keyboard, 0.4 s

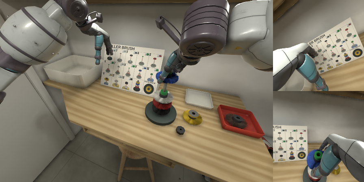R 135 230 417, -30 91 30, 70 -1 72, 57, tips 22 5 153, 21 111 155, 9 55 79. L -174 216 595, 0 100 0, -25 0 -97, 119, tips 22 14 152, 30 -130 154, 6 -130 154. Camera 1254, 0 60 80, 100 0 0

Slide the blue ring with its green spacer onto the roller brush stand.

R> f6 x15
